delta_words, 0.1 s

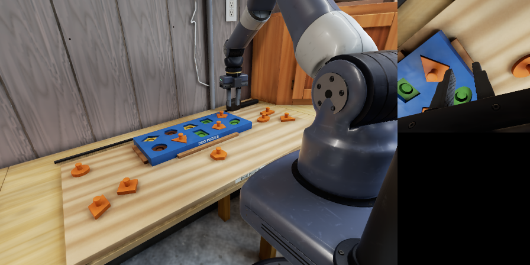R 136 272 870, 0 100 0, 96 0 27, 28. Base. Camera 372, -3 42 91, 100 6 0

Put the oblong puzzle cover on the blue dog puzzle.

R right 50 up 1 away 17 cw 6 B500500500
